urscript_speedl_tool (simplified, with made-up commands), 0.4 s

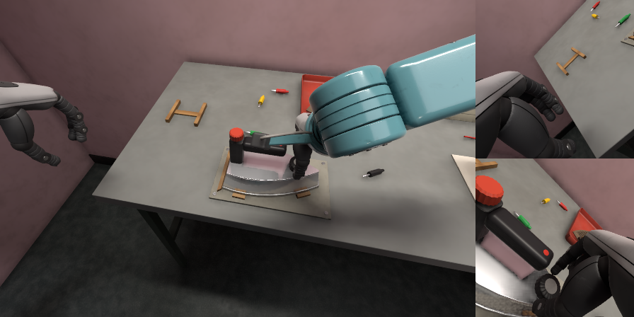R 115 335 267, 0 100 -2, 20 2 98, 27, tips 15 18 124, 15 76 126, 6 45 64. L -280 268 246, 0 100 0, -23 0 -97, 38, tips 15 -20 124, 23 -73 125, 6 -73 126. Base. Camera 1208, 0 77 63, 100 0 0

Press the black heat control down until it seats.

right: speedl(in_tool([0.001, -0.004, -0.038, -0.05, -0.01, 0.00]), a=5)
right: rq_move(167)
right: set_thumb([0.000, 0.000, 0.000])
right: set_index([0.000, 0.000, 0.000])
right: set_middle([0.000, -0.001, 0.013])
left: speedl(in_tool([0.000, 0.000, 0.000, 0.00, 0.00, 0.00]), a=5)
left: rq_move(154)
left: set_thumb([0.000, 0.000, 0.000])
left: set_index([0.000, 0.000, 0.000])
left: set_middle([0.000, 0.000, 0.000])
set_base([0.000, 0.000, 0.000])
